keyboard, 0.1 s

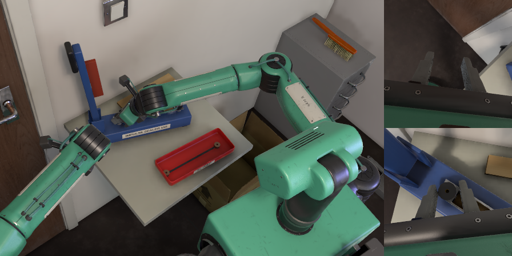R -100 1124 852, -51 81 28, 46 -1 89, 36. L -217 1038 577, -41 91 10, 24 1 97, 46. Base. Camera 1216, 10 80 59, 99 -12 0

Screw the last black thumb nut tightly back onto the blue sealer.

R> a1 q8
